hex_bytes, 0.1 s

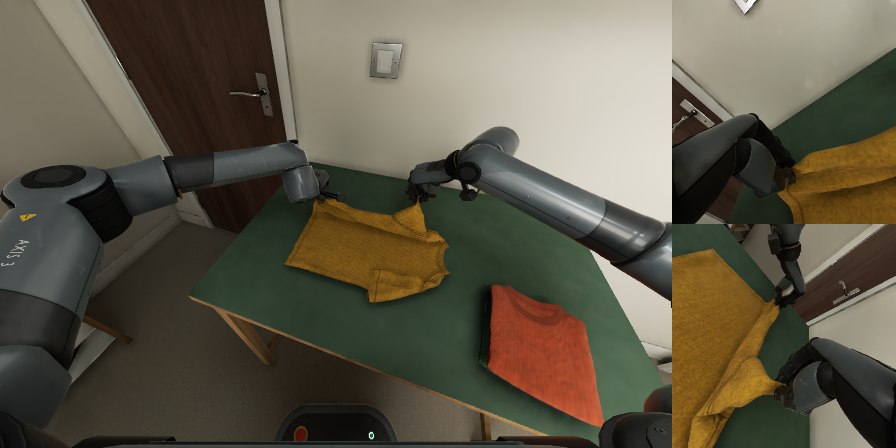R 236 402 493, 16 96 23, -84 1 54, 0, tips 18 42 122, 24 57 123, 6 52 125, -13 51 121. L -42 457 571, 3 95 30, -12 30 -95, 0, tips 16 -32 123, 24 -48 124, 6 -48 125, -13 -47 121. Base. Head 0 46. Camera 524, 0 72 70, 100 0 0

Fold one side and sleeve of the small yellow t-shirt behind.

76B81581480783081AFFF8008008008008008008008008008008008008047C6814800800800FFF800800800800800800800800800800800800800800800800800
